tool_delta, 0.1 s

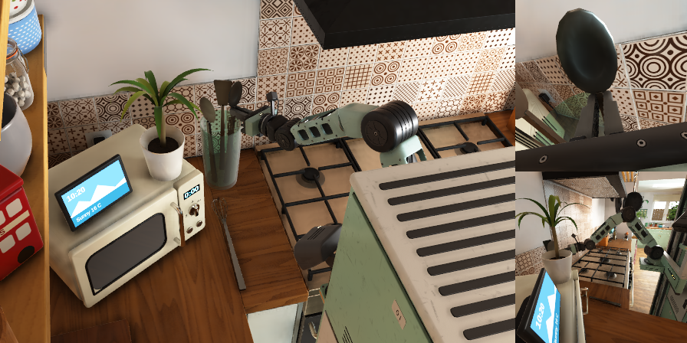R -21 1089 1350, -73 19 66, 68 10 72, 8. Camera 1355, 3 71 71, 100 -4 0

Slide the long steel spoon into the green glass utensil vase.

R497499501500500500521
